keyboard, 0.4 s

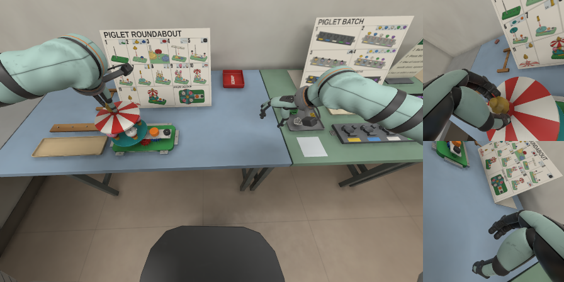R 204 394 339, 0 100 0, -70 0 71, 51, tips 13 8 105, 20 71 105, 5 71 106. L -310 327 338, 0 100 0, 79 0 -62, 30, tips 13 -18 105, 20 -61 105, 6 -60 105. Base. Head 1 46. Camera 516, 0 84 54, 100 0 0

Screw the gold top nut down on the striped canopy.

R> x1 L> f1 e11 x10 thumb 0 -4 -1 index 0 2 0 middle 0 2 0
